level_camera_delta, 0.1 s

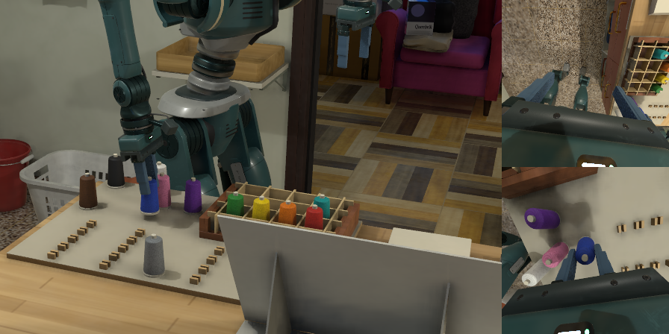R -195 684 1645, 17 98 -5, -31 0 -95, 33. L 250 448 1879, 0 100 0, -51 0 -86, 110. Base. Camera 772, 1 36 93, 100 -3 0

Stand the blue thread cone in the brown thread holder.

R512463499500500500467 L500500500 B500500500
